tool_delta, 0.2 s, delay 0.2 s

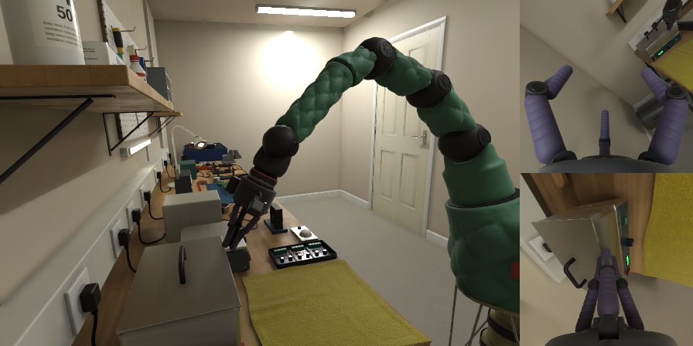R -77 267 534, -49 86 -13, 69 47 55, 7. L 521 -39 282, -99 7 -12, -10 29 95, 102. Camera 428, -1 21 98, 100 4 0

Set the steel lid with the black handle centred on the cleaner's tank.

R487571575506499536493 L500499495500500500500
